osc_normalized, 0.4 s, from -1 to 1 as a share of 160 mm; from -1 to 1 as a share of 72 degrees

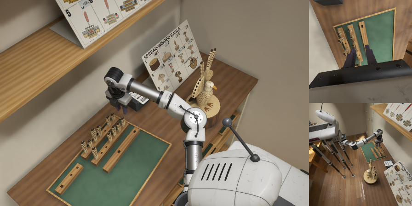R 776 -242 1104, -1 -6 -100, -100 -9 2, 28. Base. Camera 123 341 2209, 39 -49 -78, -79 -61 -1

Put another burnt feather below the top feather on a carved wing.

[0.420, 0.494, -0.270, 0.030, -0.003, 0.013, 0.49, 0.000, 0.000, 0.000]
